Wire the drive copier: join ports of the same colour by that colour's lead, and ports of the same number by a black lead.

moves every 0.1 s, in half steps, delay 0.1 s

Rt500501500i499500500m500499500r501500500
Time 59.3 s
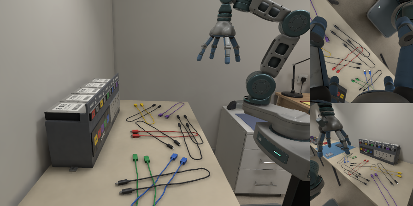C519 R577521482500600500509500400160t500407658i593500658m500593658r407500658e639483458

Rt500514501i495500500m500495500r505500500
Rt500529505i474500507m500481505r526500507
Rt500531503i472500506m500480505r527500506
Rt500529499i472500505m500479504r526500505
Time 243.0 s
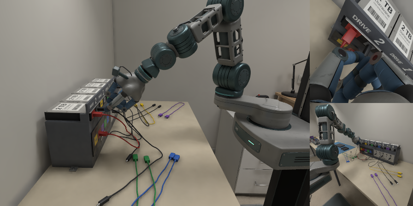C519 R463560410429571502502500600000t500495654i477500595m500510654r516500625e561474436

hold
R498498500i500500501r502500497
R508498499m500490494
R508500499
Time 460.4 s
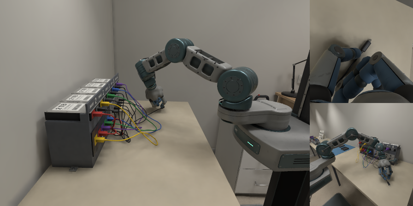C519 R513601534532582547583500443008t500486657i477500596m500513658r516500625e528514458

R505518506
Rm500501500
Rm500502501
Rt500499501m500504501
Rt500510497m500490495
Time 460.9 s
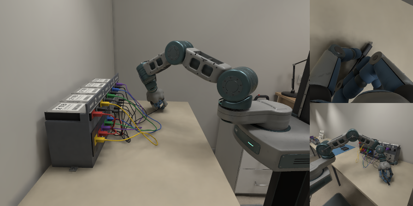C519 R513603535532582547583500444007t500487657i477500596m500513657r516500625e528514459

Rt500522489m500480487
Rt500520489
R502504498
Rt500514491
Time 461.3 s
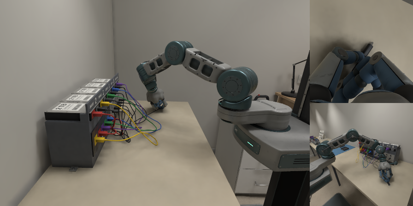C519 R513604536532582547583500444000t500495655i477500596m500509655r516500625e528515459

hold
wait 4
R500478496
R499454494
R497444494
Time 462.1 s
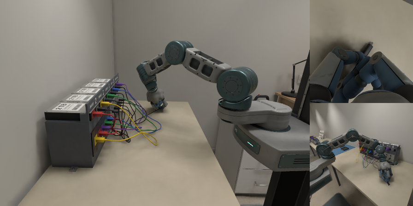C519 R513601535532582547583500444000t500495654i477500596m500509655r516500625e529512458

R495454494
R496472496
hold
hold
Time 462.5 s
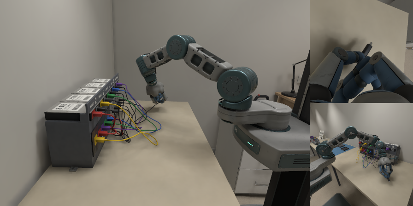C519 R513593534532582547583500444000t500495654i477500596m500509655r516500625e529509456

hold
hold
R496490498500490500500
R494482495502478500500
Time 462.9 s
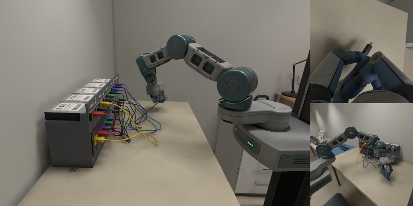C519 R512592534531582548584500446000t500495654i477500596m500509655r516500625e530508456

R493474491502468500500
R491472489502464500500
R491470491502462498500
R493470491502462498500
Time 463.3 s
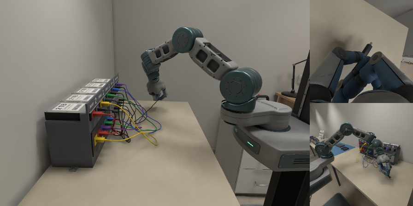C519 R510586532518581555595500469000t500495654i477500596m500509655r516500625e536500449

R493470491502462500500
R493470491502462500500
R491470491502462500500
R491470493502462500500
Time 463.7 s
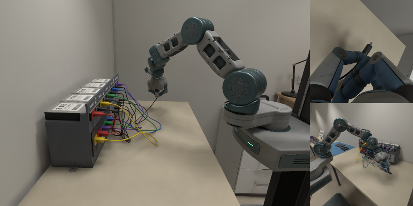C519 R508580531502580560600500497000t500495654i477500596m500509655r516500625e544492444

R493470493502462500500
R493470493502462502500
R491472491502462502500
R489472493500462500500
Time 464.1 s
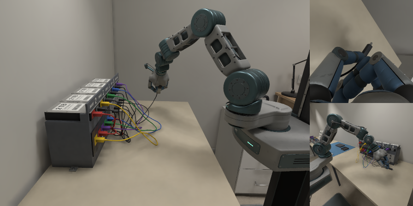C519 R506574529485579559597500525000t500495654i477500596m500509655r516500625e552485441

R487474493500462500500
R487476491502462502500
R485476489502462502500
R483476488502462502500
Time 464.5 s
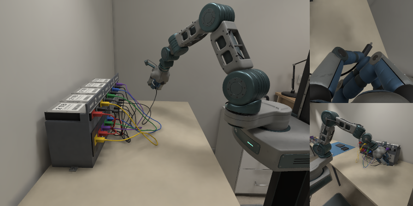C519 R502568527468578554586500551000t500495654i477500596m500509655r516500625e558482440

R481478490502462502500
R479482490500462502500
R477482488500462502500
R475482488500462502500
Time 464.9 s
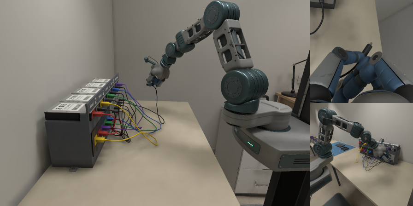C519 R497564524454577543569500573000t500495654i477500596m500509655r516500625e562480442

R475484486502462502500
R473486486502462502500
R471486485500460502500e502514528
R469486485500460502500
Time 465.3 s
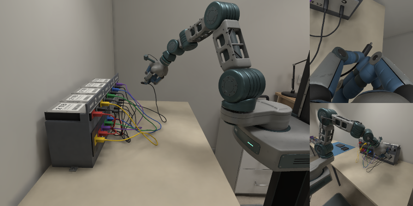C519 R491560521443576529545500589000t500495654i477500596m500509655r516500625e562481447

R469486485500462504500
R469486487500462504500
R467488485500462502500
R461488485500464502500
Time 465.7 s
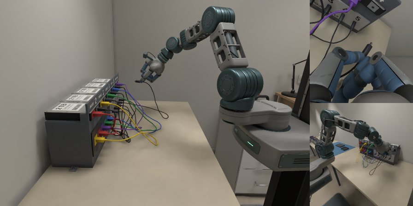C519 R484557517436575512519500598000t500495654i477500596m500509655r516500625e561484455

R445494485500468504500
R431498488500476502500
R433502490500488502500
R447504491500496502500
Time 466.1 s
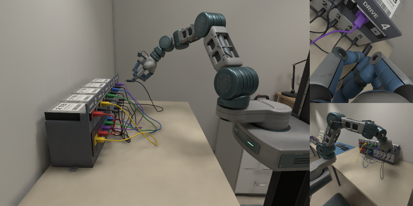C519 R471557514434575501501500600000t500495654i477500596m500509655r516500625e555488463

R472502498
R492500501
hold
hold
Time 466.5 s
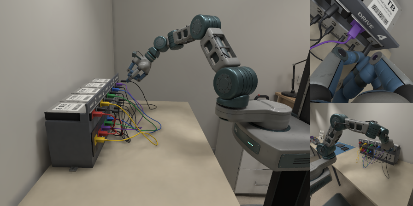C519 R467557514433574500501500600000t500495654i477500596m500509655r516500625e553489464

hold
hold
R496504502500498498500
R490510503500496496500
R487512507500496498500
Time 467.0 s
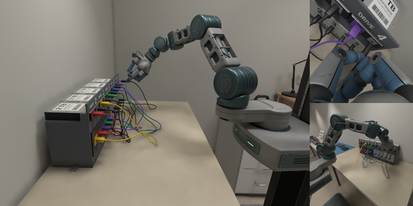C519 R467558514434575500500500600000t500495654i477500596m500509655r516500625e552490465

R488510505
hold
hold
hold
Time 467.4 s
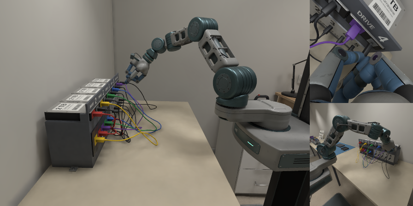C519 R465560515434575499498500600000t500495654i477500596m500509655r516500625e551491466

hold
R496498500
R494498499
R490498497
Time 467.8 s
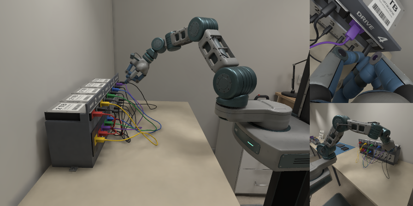C519 R465559515434575499499500600000t500495654i477500596m500509654r516500625e551491466

R482500496
R476500494
R473502490
R475504490
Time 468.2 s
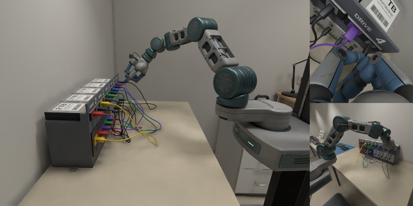C519 R463559515435576499499500600000t500496654i477500596m500509654r516500625e550492466

hold
R483504492
hold
R485502493i499500501r502500497
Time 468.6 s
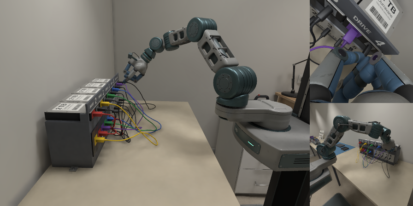C519 R462559514435576500499500600000t500496654i477500596m500510654r516500625e550492466

R496502496
R506500501
R508500501
hold
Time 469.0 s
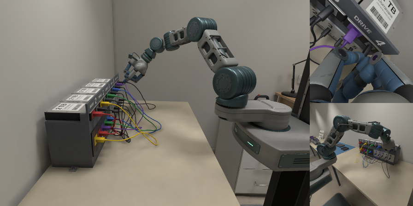C519 R463559514434575499498500600000t500496654i477500595m500510655r516500625e550491466

R504502500
R504502502
Rt500497501m500501501
hold
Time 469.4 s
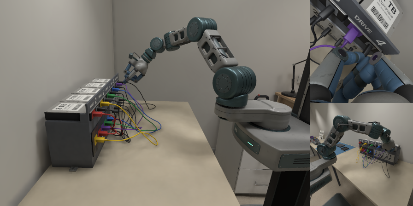C519 R463559514434575499498500600000t500496654i477500595m500510655r516500625e550491466

Rt500497501
Rt500497501m500501501
Rt500497501m500501501
R500500498t500497501m500502501
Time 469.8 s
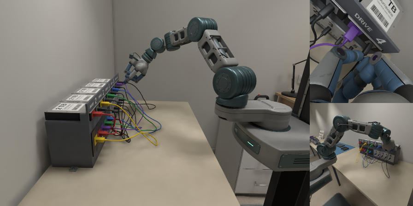C519 R464559515434575499498500600001t500491656i477500595m500512656r516500625e551491467

Rt500496501
Rt500496501m500502501
Rt500497501m500501501
hold
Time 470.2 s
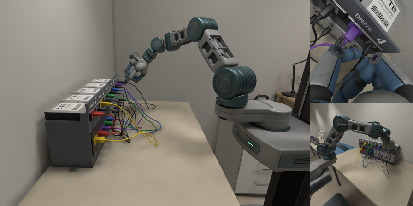C519 R464559514434575499498500600008t500487657i477500595m500514657r516500625e551491466

hold
R524478500
R550458498
R565452474
R563460445
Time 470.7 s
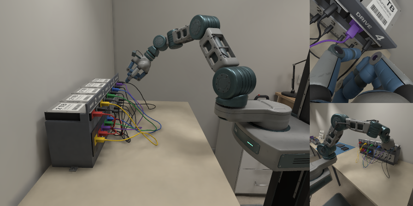C519 R471554514434575500499500600008t500486657i477500595m500514658r516500625e556486462

R557468421
R554476410
R545484404
R535492399
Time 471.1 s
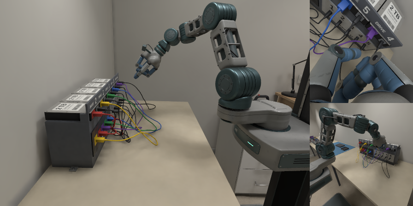C519 R482547497434575500499499600008t500486657i477500595m500514658r516500625e565477443

R525500396
R517504393498500498500
R513508393
R513508393
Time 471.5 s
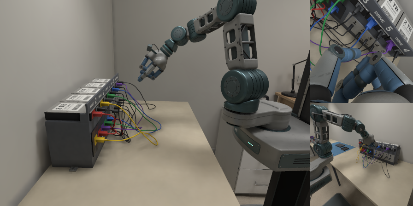C519 R487547475434575499499500600008t500486657i477500595m500514658r516500625e572472424

R513508395500502498500
R513508395
R513508393
R513508395
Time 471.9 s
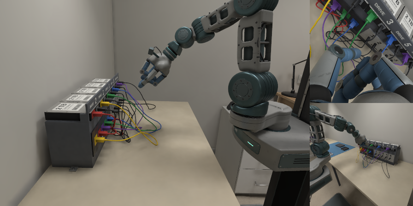C519 R490549452434575500500500600008t500486657i477500595m500514658r516500625e580470407

R511508395
R511508393
R513508395
R513506395500502500500
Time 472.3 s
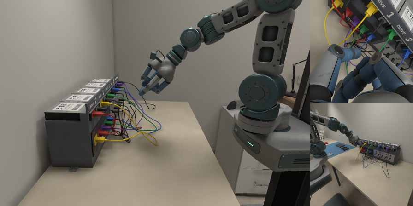C519 R493551430434575500500500600008t500486657i477500595m500514658r516500625e591470396

R513506395
R513508395
R513508399
R512508405
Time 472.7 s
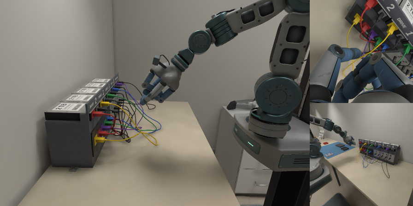C519 R495553407434575501501500600008t500486657i477500595m500514658r516500625e601470390

R509504422
R507504444500502498500
R502502472
hold
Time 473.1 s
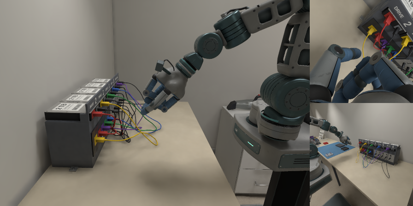C519 R497554392435576501502500600008t500486657i477500595m500514658r516500625e603470389

R500500500
hold
R500498500t500491500i509500530m500509500r479500523
R500492500t500479500i553500561m500521500r454500530
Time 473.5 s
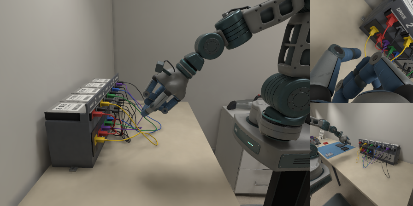C519 R497553392435576501502500600011t500485657i477500598m500515658r513500629e603470389

R500486500t500468500i559500557m500532500r444500528
R500482500t500463500i575500547m500538500r445500512
R500482502t500473500i555500515m500529500r462500504
R500484502m500518499
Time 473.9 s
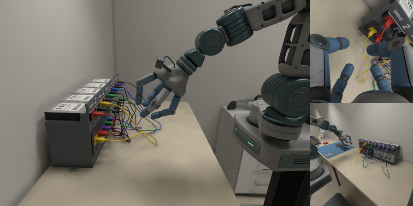C519 R497550392435576501502500600088t500445658i545500657m500552658r450500658e605470389

R498482500
R498482500
R500484500
R500490500
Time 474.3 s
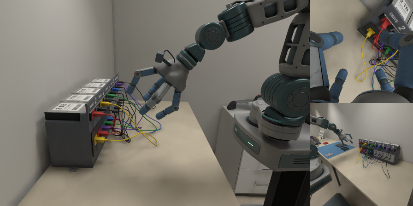C519 R497547392435576501502500600100t500441658i559500657m500560657r441500657e606470389

R500496500e503500492
hold
hold
hold
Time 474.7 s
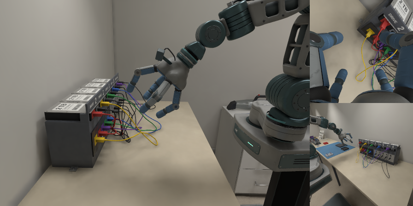C519 R497546392435576501502500600100t500441658i559500657m500560657r441500657e607470388

hold
hold
hold
hold
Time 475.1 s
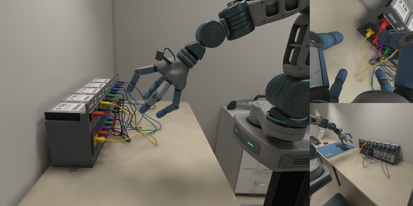C519 R497546392435576501502500600100t500441658i559500657m500560657r441500657e607470388

hold
hold
hold
hold
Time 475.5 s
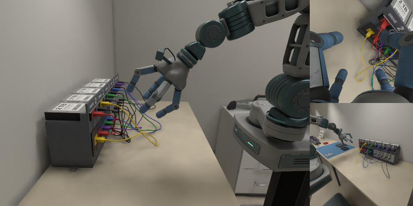C519 R497546392435576501502500600100t500441658i559500657m500560657r441500657e607470388

done
